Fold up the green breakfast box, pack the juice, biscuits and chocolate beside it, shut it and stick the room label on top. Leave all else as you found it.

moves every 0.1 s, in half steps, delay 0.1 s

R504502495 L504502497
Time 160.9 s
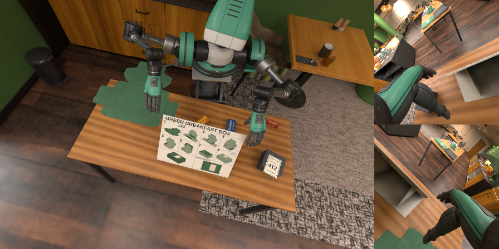C561 R484689386501600499498499400096t515488623i521606624m504606625r487607622l472604602e446666480 L594702352501600500503500600096t515512623i521394624m504394625r488393622l472396602e664692416

R497510501501498498500 L502496496
R492526507500492496500 L501488498
R493538510501486494500 L501480498
R495542511502484492500 L501478498
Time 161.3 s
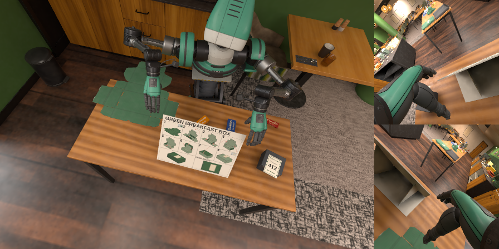C561 R483692388503600499502499400096t515488623i521606624m504606625r487607622l472604602e444674480 L595699352501600500503500600096t515512623i521394624m504394625r488393622l472396602e663691415

R491542514502486492500e509678458 L502480496
R485558522502482490500 L504472497
R474584536504476487500 L504456500499502502500
R467604546504470482500e560656537 L509448504493504506500
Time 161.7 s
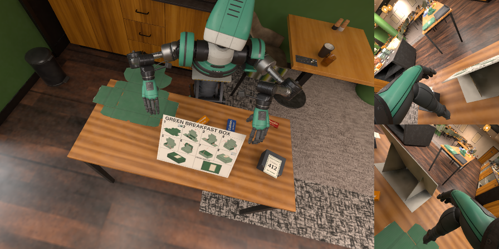C561 R480704393511599501516499401096t515488623i521606624m504606625r487607622l472604602e444707473 L595693352501600500503500600096t515512623i521394624m504394625r488393622l472396602e662688415

R463610549505466480500e554612563 L514446507487506509500
R466608548504466482500e547576573 L523456511481510513500
R469604547503470484500e538550574 L529468514476512517500
R477602540504476487500e537538562 L532480515473514520500
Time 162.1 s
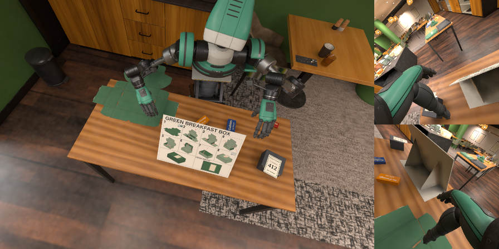C561 R472726404525597506539496408096t515488623i521606624m504606625r487607622l472604602e456732483 L597681354492599488509512599096t515512623i521394624m504394625r488393622l472396602e665687417

R485598531504482491500 L532486515473514520500
R494592522502490496500 L531488515473514520500
R499588515 L531492515473514520500
R503562508 L523494511480512515500
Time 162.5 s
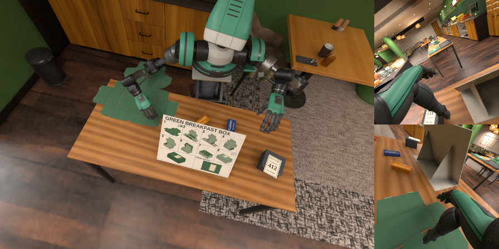C561 R469747410530595511548495413096t515488623i521606624m504606625r487607622l472604602e464740494 L603677357476592470516535592096t515512623i521394624m504394625r488393622l472396602e678693428

R504528502
hold
hold
hold
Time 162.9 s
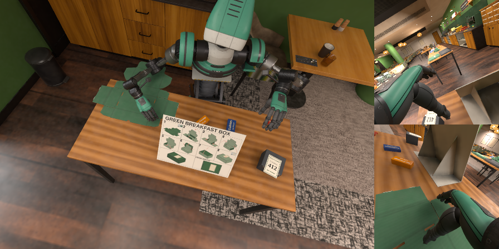C561 R470753411529595511548495412096t515488623i521606624m504606625r487607622l472604602e467743497 L604676358470589465518541589096t515512623i521394624m504394625r488393622l472396602e684696434

hold
hold
R504500497 L507506494
R504502495
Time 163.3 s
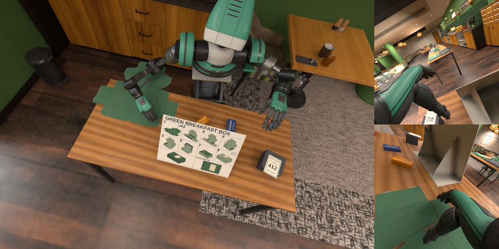C561 R470753411529595511548495412096t515488623i521606624m504606625r487607622l472604602e467742497 L605676358470589465518541589096t515512623i521394624m504394625r488393622l472396602e684696434

hold
L504504497
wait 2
R498514495
R495536491
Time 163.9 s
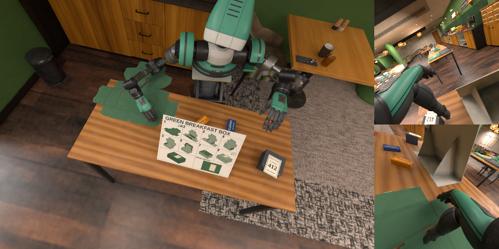C561 R470753411529595511548495412096t515488623i521606624m504606625r487607622l472604602e467743497 L605677358470589465517541589096t515512623i521394624m504394625r488393622l472396602e684696434

R495544491
R498540495
R501526498
R503524499
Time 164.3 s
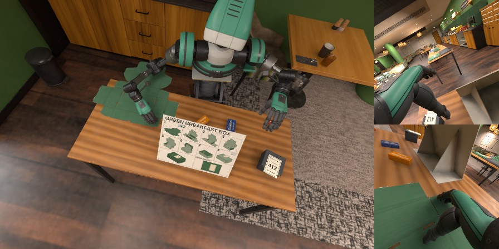C561 R469759410529595509548493413096t515488623i521606624m506606625r489607621l472604602e468744497 L605677358470589465517541589096t515512623i521394624m504394625r488393622l472396602e684696434

Rr498500500
Rm498500501
Rm497500501r497500500
Rr497500501
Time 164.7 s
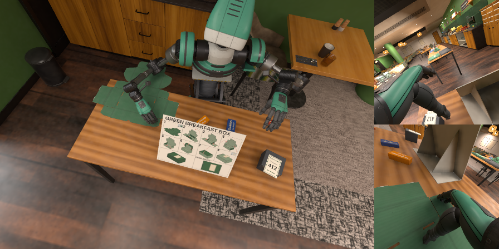C561 R469759410529595508548493413096t516487623i521606624m505606625r489607621l472604602e468744497 L605677358470589465517541589096t515512623i521394624m504394625r488393622l472396602e684696434

Rr497500501
R494524493505502498500m496501501r497500501
R483524485507506499500t499501500r496500500
R471524477506510501500
R463524471506512501500
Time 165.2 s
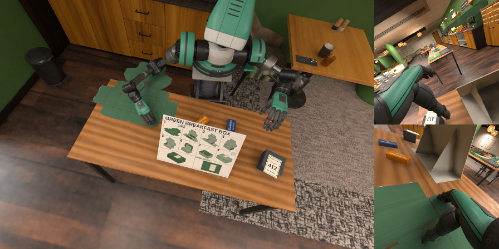C561 R467759408530595508546493412096t518487623i521606624m506607625r488609621l472604602e468744496 L606677358470589465517541589096t515512623i521394624m504394625r488393622l472396602e684696434

R457524469506512501500t494502501m495499501 L497504492500500500500
R454524467506512501500r497497501
R452524466506514501500t492503500m495498501
R452524466506514501500t492503500m495497501r498496502
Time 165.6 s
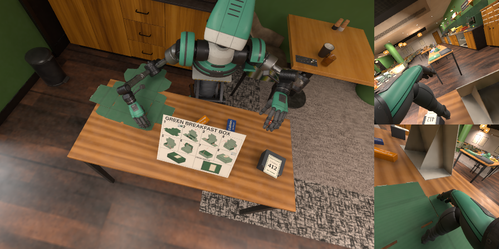C561 R458759401531595505539492408096t519487623i521606624m505609625r487609621l472604602e465742491 L606677358470589465517542589096t515512623i521394624m504394625r488393622l472396602e684696434

R452524466506514501500t491503500
R450524465506514501500t491504501m495496501r499495502
R453524469506514501500r499494502
R456526472506512501500t492505501m496495501
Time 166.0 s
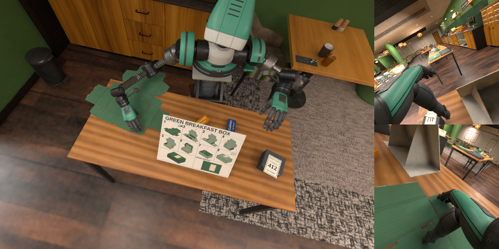C561 R448758394531595502530493405096t516486622i521606624m504608625r486609621l472604602e461739485 L606677358470589465517542589096t515512623i521394624m504394625r488393622l472396602e684696434

R461526475506510501500
R466526477506510501500t493506501m496495501r500494502
R476526484t494506501r500493501
R488526492507504499500t495507501m497495501
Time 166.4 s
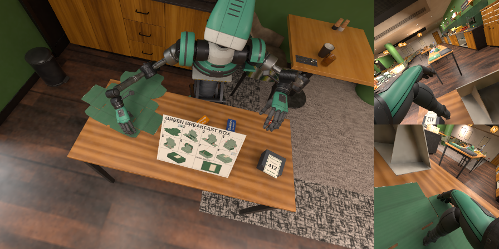C561 R440758389531595500523492403096t514485622i521606624m503607625r487608622l472604602e459737481 L606677358470589465517542589096t515512623i521394624m504394625r488393622l472396602e684696434

Rt495508502
hold
Rt495509502
Rt496509502m496496502r498495502
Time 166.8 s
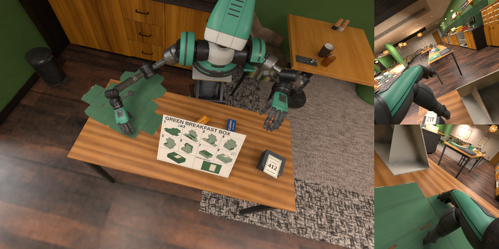C561 R440758389531595500523493403096t514485622i521606624m504606625r488607621l472604602e459736480 L606677358470589465517542589096t515512623i521394624m504394625r488393622l472396602e684696434

R494526495507504499500t496510502
R487526490505510498500
R483526485504516500500t497510502
R479526483506518501500t497511503
R477526483507518499500t498512503r498497501
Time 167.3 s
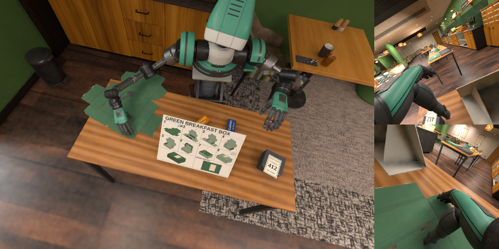C561 R438758387531595498517492402096t513486622i521606624m504606626r488605622l472604602e458736479 L606677358470589465517542589096t515512623i521394624m504394625r488393622l472396602e684696434

R476524480505520498500t499511503
R475524479505522498500t500509502
R472524480505524498500t501508502
R471524482505524498500t501507501m497497500r498498501
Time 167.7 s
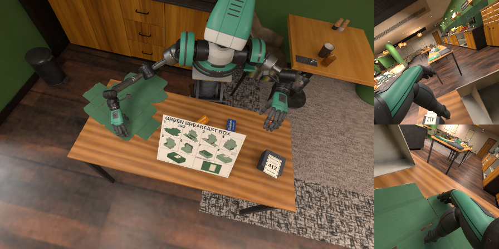C561 R432758383530595495504493400096t512489623i521606624m504606626r487605622l472604602e458735477 L606677358470589465517542589096t515512623i521394624m504394625r488393622l472396602e684696434

R471524482504524500500t502506501
R471522482504526500500t502504501r498499500
R472522484504526497500t502503500
R472522484504524497500m498499500
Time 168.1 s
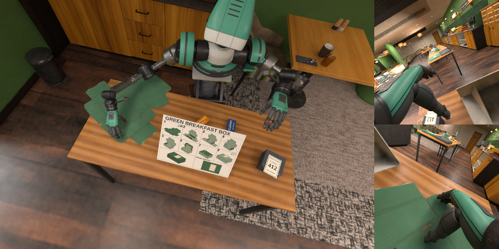C561 R426758379529595490488493401096t513490623i521606624m503605625r488605622l472604602e457734476 L606677358470589465517542589096t515512623i521394624m504394625r488393622l472396602e684696434

R473520487503522499500t502503501r498500500
R477520489503522499500t502504501m498500501
R477518489503520499500
R477518491504518500500m498501501r500501500
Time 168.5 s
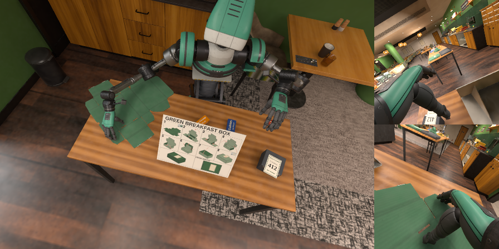C561 R421758377528595486475493403096t516488622i521606624m503604625r487606622l472604602e457734475 L605677358470589465517542589096t515512623i521394624m504394625r488393622l472396602e684696434

R479518492504516500500r501501500
R487516494503512499500t496505501
R495514496t494505501
R499514497t493505501m499501500r501500500
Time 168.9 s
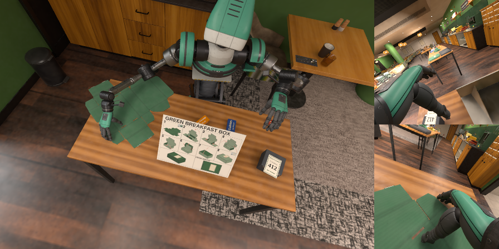C561 R417759376527595484463494407096t520488622i521606624m503606626r487606622l472604602e457734474 L605677358470589465517542589096t515512623i521394624m504394625r488393622l472396602e684696434

Rt493505501
Rt493505501
Rt492506501
Rt492505501
Rt491505501
Rt491505500m499501499
Rt490505500m500502499
hold
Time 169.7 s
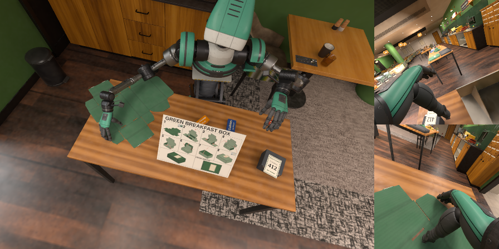C561 R416759375527595484462495408096t517488623i521606624m503606625r488607622l472604602e457733474 L605677358470589465517542589096t515512623i521394624m504394625r488393622l472396602e684696434

hold
Rm501499501
Rr499500500
hold
Rt492504500m500499500
Rt493504500
hold
Rt494504500m500499500
hold
Rt495504500
hold
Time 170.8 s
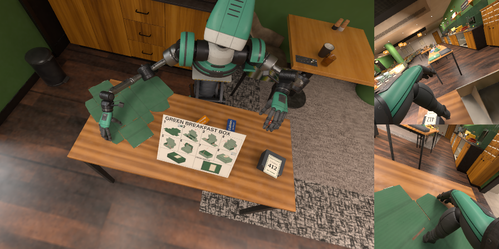C561 R416759376527595485462496408096t517489622i521606624m504607625r487607621l472604602e457733473 L605677358470589465517542589096t515512623i521394624m504394625r488393622l472396602e684696434

hold
Rt495504501
hold
hold
hold
Rm499500500
Rt495504500
hold
Rt496504500
hold
hold
hold
Rr500499500
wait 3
Rm500499501
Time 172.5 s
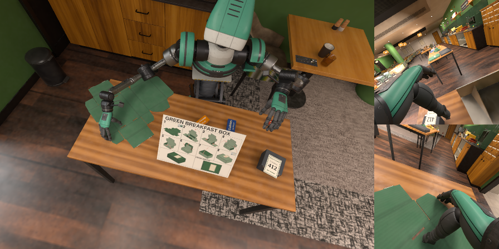C561 R416759376527595485462496408096t517489622i521606624m504606625r487607621l472604602e457733473 L605677358470589465517542589096t515512623i521394624m504394625r488393622l472396602e684696434

R502514496
R498514495498506499500
R495514491498512499500
R494514490499516502500t496505501m499500500
R492514489499516502500
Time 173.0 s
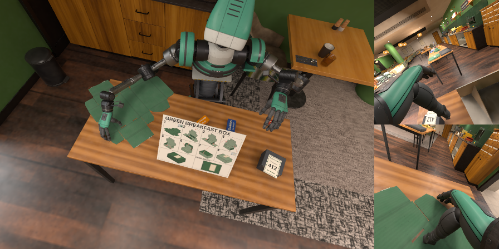C561 R415759375526595483458495409096t516488622i521606624m505606626r487606621l472604602e457734473 L605677358470589465517542589096t515512623i521394624m504394625r488393622l472396602e684696434

R491514491499518502500
R493514492500520500500m499501500
R493514492498518499500
R493514492497516501500m498501500
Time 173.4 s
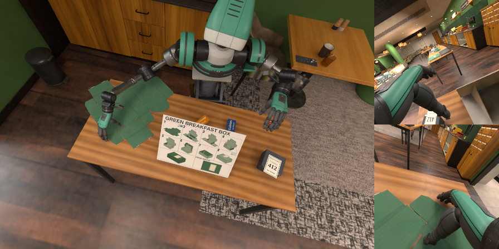C561 R413759374524595480446496416096t514487622i521606624m505606626r487606621l472604602e457734473 L605677358470589465517542589096t515512623i521394624m504394625r488393622l472396602e684696434

R494514493499516502500r500501500
R496514494499512502500
hold
hold
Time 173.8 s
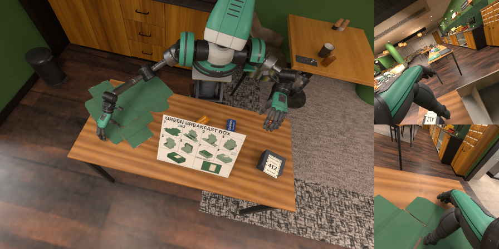C561 R411759373521595478438496422096t513487622i521606624m503607625r487607621l472604602e458735473 L605677358470589465517542589096t515512623i521394624m504394625r488393622l472396602e684696434

R503514495497502501500t500506501
Rm500499499
hold
Rm501499500
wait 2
Rt501506501
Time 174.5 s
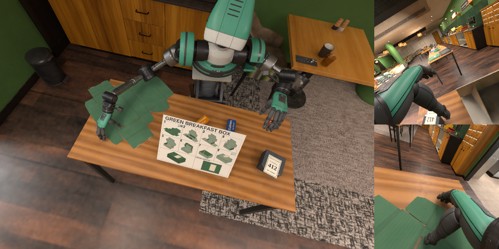C561 R411759373522595478437496422096t514487622i521606624m504606625r487607621l472604602e458735473 L605677358470589465517542589096t515512623i521394624m504394625r488393622l472396602e684696434

hold
Rm500501500
hold
hold
hold
hold
Rt501505501
hold
Rt502505501
hold
hold
hold
hold
hold
hold
hold
Rt502505501
hold
Rt503505501
hold
hold
hold
hold
hold
hold
hold
hold
hold
hold
Rt503505501
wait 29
R504478495
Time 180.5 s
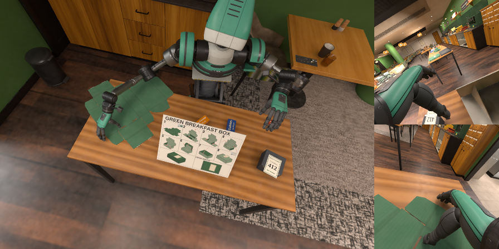C561 R411759373522595478437496422096t515488622i521606624m504607625r487607621l472604602e458735473 L605677358470589465517542589096t515512623i521394624m504394625r488393622l472396602e684696434

R503442493496498503500
R501408494493490506500t499499501
R503392499488480506500t498497501
R503382499486468507500
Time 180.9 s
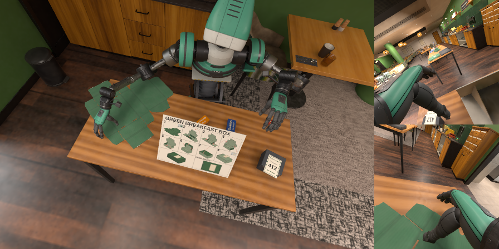C561 R411745372521595476442492419096t517491623i521606624m504607625r487607621l472604602e456732473 L605677357470589465517541589096t515512623i521394624m504394625r488393622l472396602e684696434

R503378499483460507500t499498500
R505374498482458509500
R517378497482458509500
R550396493485464508500
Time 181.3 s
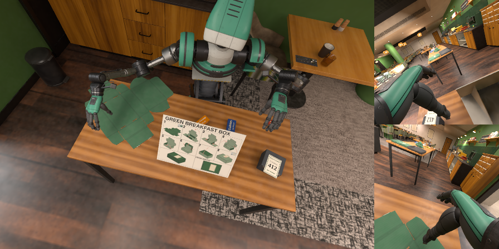C561 R412721373522593471465480409096t515488623i521606624m504607625r487607621l472604602e450722470 L605677358470589465517541589096t515512623i521394624m504394625r488393622l472396602e684696434

R585420489488474506500
R610444488492482503500
R621460487495488502500 L504504497
R624466486496490500500
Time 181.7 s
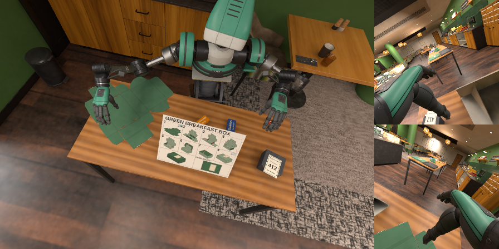C561 R431701372524591467487469406096t515488623i521606624m504607625r487607621l472604602e449718467 L605677358470589465517541589096t515512623i521394624m504394625r488393622l472396602e684696434

R624466486496490500500
R624464486495490502500e500498496
R627464485495490502500
R627462485496488500500
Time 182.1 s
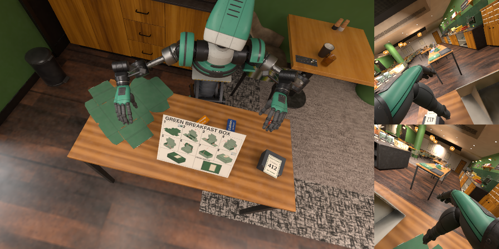C561 R454694370525591466494466406096t515488623i521606624m504607625r487607621l472604602e450719466 L605677358470589465517541589096t515512623i521394624m504394625r488393622l472396602e684696434

R627464485496488500500
R625462484495490502500
R627462485493490501500
R628462483494488499500
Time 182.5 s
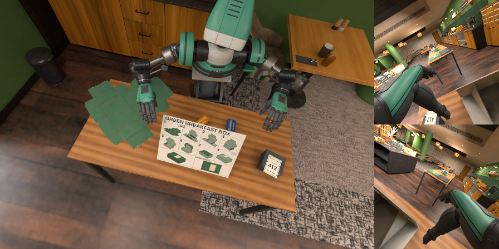C561 R481686368525590465502463407096t515488623i521606624m504607625r487607621l472604602e448712461 L605677358470589465517541589096t515512623i521394624m504394625r488393622l472396602e684696434

R628462483496488500500e526490431
R628462483496490500500
R620466484496490500500
R576480490
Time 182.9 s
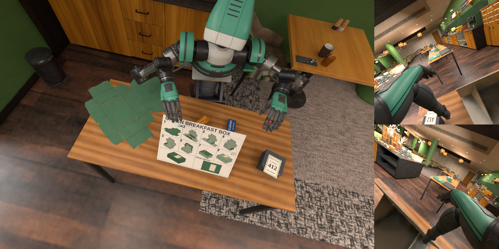C561 R511677365527589464511460409096t515488623i521606624m504607625r487607621l472604602e455708444 L605677357470589465517541589096t515512623i521394624m504394625r488393622l472396602e684696434

R527494495498498499500
hold
hold
hold
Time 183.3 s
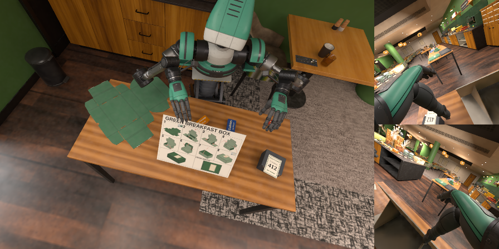C561 R517675365528589463513459410096t515488623i521606624m504607625r487607621l472604602e459707437 L605677358470589465517541589096t515512623i521394624m504394625r488393622l472396602e684696434

hold
R504502495
R503504495
hold
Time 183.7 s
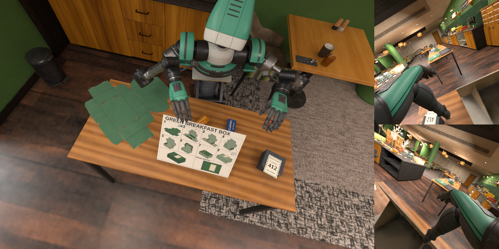C561 R518675365528589463513459410096t515488623i521606624m504607625r487607621l472604602e459707438 L605677358470589465517541589096t515512623i521394624m504394625r488393622l472396602e684696434

hold
hold
B499499500
B497496500
B493491501
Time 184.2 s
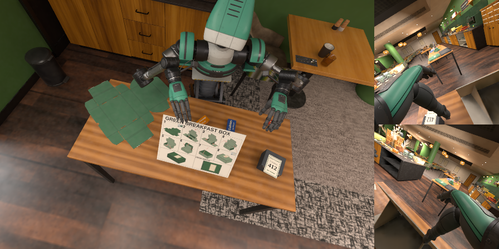C561 R517675365528589463513459410096t515488623i521606624m504607625r487607621l472604602e459707438 L605677358470589465517541589096t515512623i521394624m504394625r488393622l472396602e684696434

B489485501
B485480501
B482476501
B478473501
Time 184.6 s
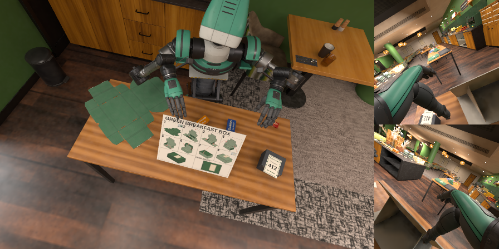C561 R511675370528589463513459410096t515488623i521606624m504607625r487607621l472604602e453707442 L598677363470589465517541589096t515512623i521394624m504394625r488393622l472396602e678696439

B476471502
B474467503
B471462502
B469459502
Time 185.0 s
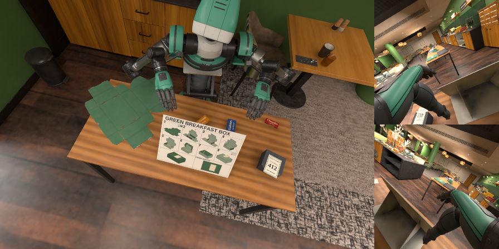C561 R499675380528589464514459410096t515488623i521606624m504607625r487607621l472604602e440707454 L587677374470589465517541590096t515512623i521394624m504394625r488393622l472396602e665695449

B468458502
B467457502
B466456502
B466456503
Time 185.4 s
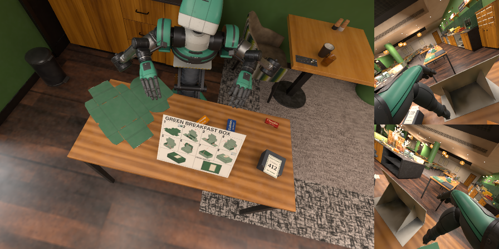C561 R481675394529589464514459410096t515488623i521606624m504607625r487607621l472604602e422707467 L569678389470589465516541590096t515512623i521394624m504394625r488393622l472396602e647695464

B466457503
B467458502
B468459502
B470461502
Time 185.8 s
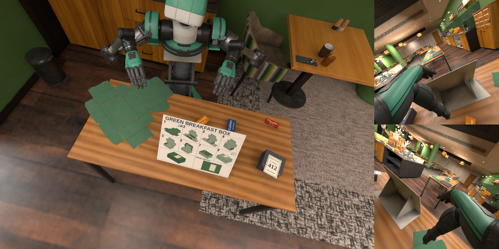C561 R463675409529589464515459410096t515488623i521606624m504607625r487607621l472604602e404707481 L551677404471589464515541590096t515512623i521394624m504394625r488393622l472396602e629695480

B472463502
B474466502
B477470502
B480474501
